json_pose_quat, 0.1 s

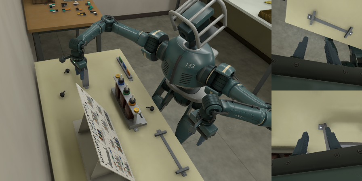R 433 -445 128, -1 0 -100, -18 -98 0, 43. L 400 290 231, 0 -1 -100, -30 -95 1, 44. Base. Camera 1009 407 995, -58 -43 -69, -67 74 9
{"right": {"position": [0.433, -0.445, 0.128], "rotation": [0.001, -0.996, 0.088, 0.005], "gripper": 0.043}, "left": {"position": [0.400, 0.290, 0.231], "rotation": [0.003, 0.989, -0.151, 0.001], "gripper": 0.044}, "base": [0.000, 0.000, 0.000]}

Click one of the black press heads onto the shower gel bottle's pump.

{"right": {"position": [0.435, -0.497, 0.109], "rotation": [-0.001, -1.000, 0.027, 0.000]}}
